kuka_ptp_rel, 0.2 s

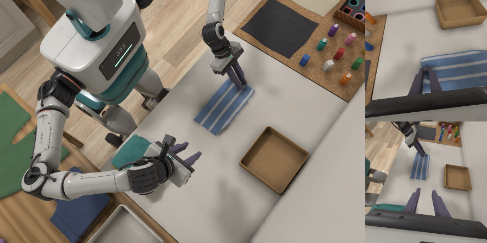R joints 113 49 -94 81 -51 82 -46, 521 -170 200, 7 57 -82, 99 -14 -1, 39. L joints 99 55 -102 122 -118 68 67, 519 198 18, 54 -7 -84, -13 -99 0, 17. Torso joints 218. Base. Camera 692 -330 1065, -26 25 -93, 85 52 -10

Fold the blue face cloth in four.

L: PTP_REL {A1 -0.05, A2 -0.17, A3 0.02, A4 0.20, A5 -0.25, A6 0.16, A7 0.37}
L: GRIP(13.3)
